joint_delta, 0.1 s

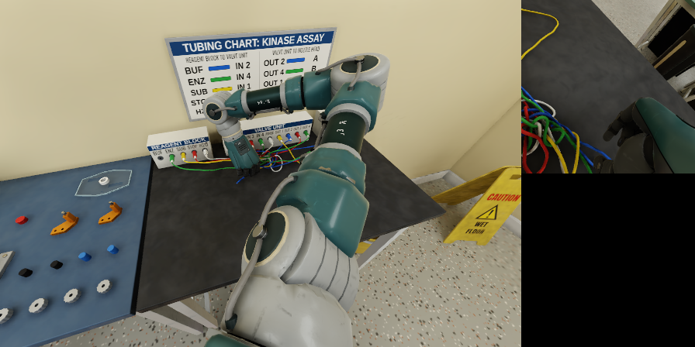R joints 42 107 -57 108 -74 96 40, 251 -504 65, 12 -25 -96, -81 54 -24, 11, tips 15 28 124, 15 65 125, 6 44 74, -10 40 66, -21 39 60. Torso joints 646. Base. Head -72 46. Camera 76 -82 518, 21 -66 -72, -95 -31 0

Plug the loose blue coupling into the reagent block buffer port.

R499500498500499496499499t500500500i500501500m500500500r500500500l500500500 B500500500
